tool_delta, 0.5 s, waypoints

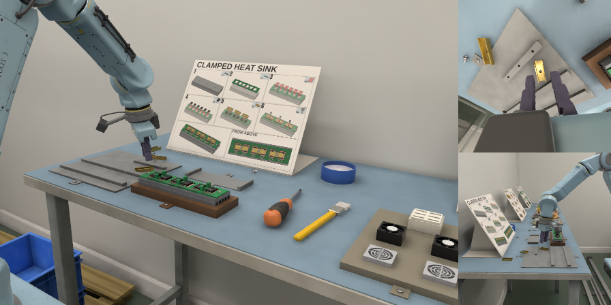R -207 286 966, 10 99 12, 38 7 -92, 24. Base. Camera 335, 0 28 96, 100 -2 0

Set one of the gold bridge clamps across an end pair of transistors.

R502501533506484501500 B500500500
